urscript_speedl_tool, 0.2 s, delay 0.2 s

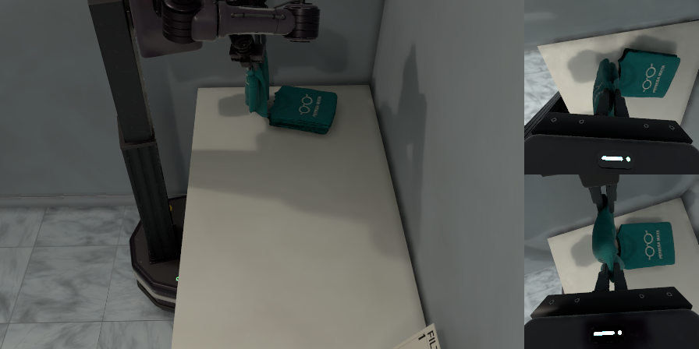R -42 1137 1561, 18 89 42, 97 -8 -23, 7. L -16 1136 1677, 6 100 -5, 97 -7 -21, 8. Base. Camera 1402, -1 73 68, 100 1 0

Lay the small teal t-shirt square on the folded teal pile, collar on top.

speedl(in_tool([0.007, 0.094, 0.020, 0.04, -0.10, 0.01]), a=5) # right
rq_move(240) # right
speedl(in_tool([0.013, 0.093, 0.021, 0.02, -0.06, 0.00]), a=5) # left
rq_move(245) # left
set_base([0.000, 0.000, 0.00])
